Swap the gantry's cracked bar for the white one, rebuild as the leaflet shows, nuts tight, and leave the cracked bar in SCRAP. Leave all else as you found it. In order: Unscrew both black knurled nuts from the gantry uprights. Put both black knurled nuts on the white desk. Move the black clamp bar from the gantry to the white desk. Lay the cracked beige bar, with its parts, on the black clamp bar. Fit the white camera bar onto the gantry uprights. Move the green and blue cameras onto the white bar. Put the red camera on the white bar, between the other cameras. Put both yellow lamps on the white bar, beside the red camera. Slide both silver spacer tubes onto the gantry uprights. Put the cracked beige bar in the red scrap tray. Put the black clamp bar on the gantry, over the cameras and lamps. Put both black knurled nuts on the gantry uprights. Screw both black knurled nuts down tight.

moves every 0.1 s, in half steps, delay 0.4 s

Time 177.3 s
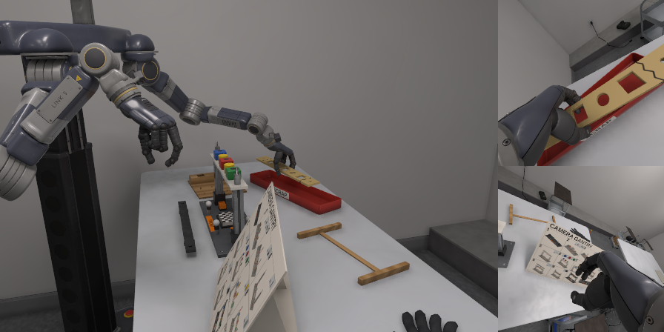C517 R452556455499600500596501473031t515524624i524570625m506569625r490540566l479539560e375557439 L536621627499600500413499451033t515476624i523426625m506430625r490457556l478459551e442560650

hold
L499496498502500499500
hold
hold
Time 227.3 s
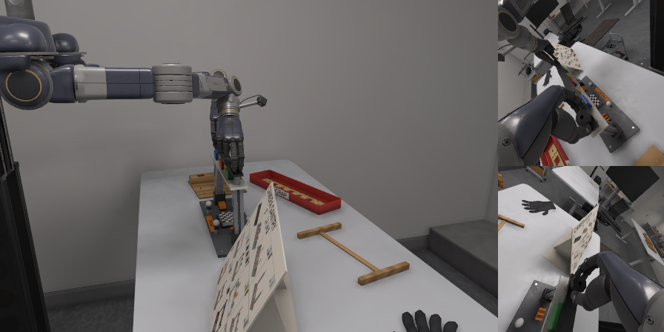C517 R492579520501600500509500400029t515524624i524567626m506568626r490543556l478542551e456517478 L470579605500600499492501600028t515474624i524432625m506431625r490457556l478458551e395528626

R496500498500402500500t500497500r500499503l501498505 L498498497499404498500i500495500r500501503l500501503
R498500497500406500500i499504500r500498507l500499504 L498498497499406498500r500502507l501502506e438486522
R498500497501414502500m500501500r500500504l500499503 L499498496499412498500r500500504
R498498497501422502500r500500504e492482431 L499496496497420499500r500501503l500500503
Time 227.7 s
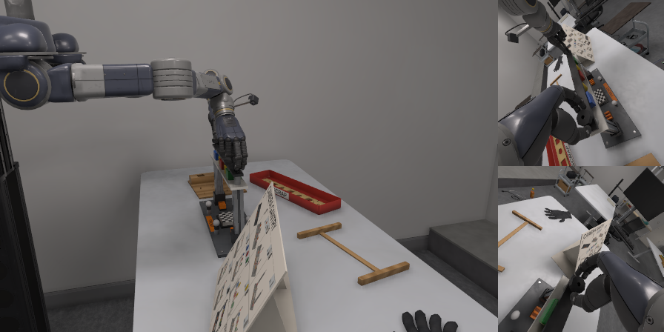C517 R492578520501600500540499408036t515520624i524570625m506572625r490543556l478542551e457514472 L470579605500600500460500592034t515478624i524429625m507428625r490457556l478458551e386530630

R499500498500426500500r500500502l500500502 L499498496498424501500r500500502l500500502e493482504
R499500498500426500500r500500502l500500502 L498498497500426500500r500500502l500500502
R498498497500426500500r500500502e482496430 L498500497500426500500r500500502
R498498497500426500500r500500502l501500502 L499498498500424500500r500500502
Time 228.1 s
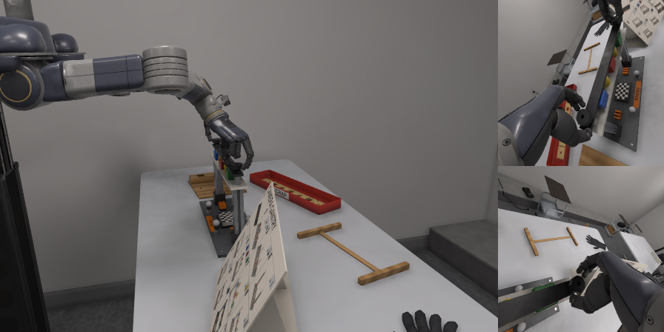C517 R492578520501600500590500456044t515517624i524576626m506576625r490541562l478540555e458509456 L470579605501600501411501545044t515483624i524424625m507424625r490459562l479460556e371528635

R498500497501424502500r500499501e479492442 L502496499500420500500
R497500499501420502500r500499501e479482454 L502496499500418500500r500501501
R499498498500424500500l500500501 L499498498500422500500r500501501
R499498498502430499500 L499500498500430500500e564502474
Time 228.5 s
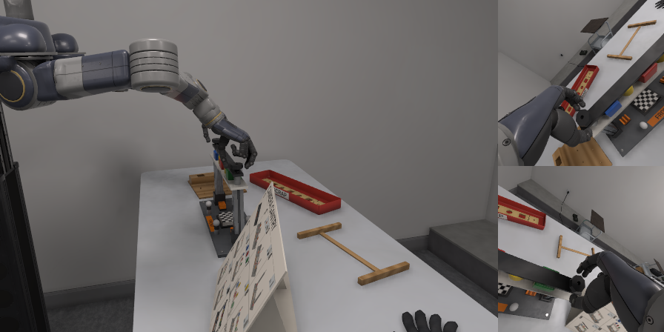C517 R492578520500600500600500504044t515517624i523576626m506576625r490541564l478539557e455506441 L470579604501600500400501498044t515483624i524424625m507424625r490459564l478460559e372525636

R500498500503436501500 L499500498500434500500
R500498500500436500500 L498498501500434500500
R500498500500432500500e499580491 L497500499500434500500e563510461
R497498499500430500500e501602504 L499500498501432502500
